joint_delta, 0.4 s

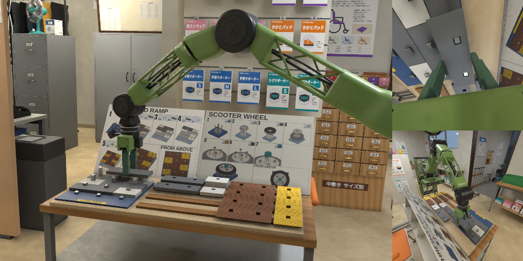R joints 10 58 70 0 52 -10, 1044 -172 63, 0 0 -100, 1 -100 0, 55. Torso joints 586. Base. Camera 491 1097 478, 23 -95 -19, -97 -24 3

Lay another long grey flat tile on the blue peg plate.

R500511503500486500491
